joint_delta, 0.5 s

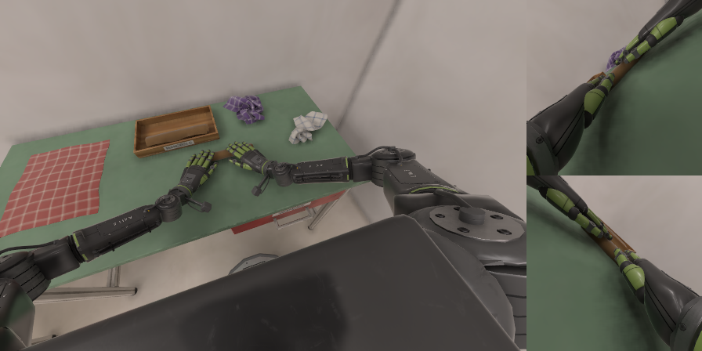R joints 47 41 -90 96 -27 -30 93, 515 -76 820, 42 24 -88, 76 44 48, 30, tips 55 104 74, 27 145 95, 4 152 103, -18 145 98, -40 123 85. L joints 48 42 -91 98 -27 -32 94, 511 80 821, 42 -23 -88, -76 44 -48, 29, tips 55 -104 75, 27 -145 96, 4 -151 104, -17 -145 98, -40 -123 85. Torso joints 479. Base. Head -18 58. Camera 86 -21 1433, 50 -16 -85, -31 -95 0

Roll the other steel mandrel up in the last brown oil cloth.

R527481485456517523508498t500500500i500493507m500501498r500501500l500499501 L527480484455525524506499t500500500i500501501m500498498r500499499l500500500 B500500500 E501500
